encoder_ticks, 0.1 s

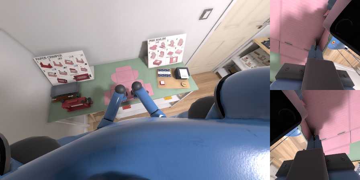R joints -21 -3 102 -1 -96 -59, 405 -97 853, 6 0 -100, 98 -18 6, 6. L joints -31 2 97 -2 -96 -49, 406 25 853, 6 0 -100, -98 -17 -5, 5. Torso joints 764. Base. Camera 89 -14 1668, 42 -10 -90, -22 -97 0
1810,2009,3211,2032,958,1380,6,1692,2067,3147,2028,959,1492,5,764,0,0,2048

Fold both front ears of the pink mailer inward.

1811,2011,3207,2038,956,1340,0,1691,2067,3145,2029,962,1459,0,764,0,0,2048
